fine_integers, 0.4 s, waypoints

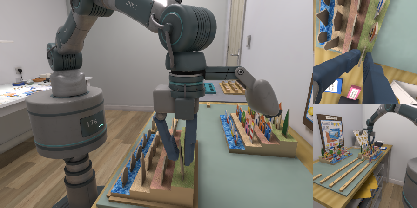R 706 -275 111, 0 0 -100, 96 27 0, 12. Base. Camera 822 -616 335, -45 85 -29, 89 46 -3
70565,-27528,11094,-18925,-25073,-26,1218,0,0,0

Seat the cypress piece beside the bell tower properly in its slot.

70565,-27528,10894,-19054,-24993,77,18,-7,-3,1
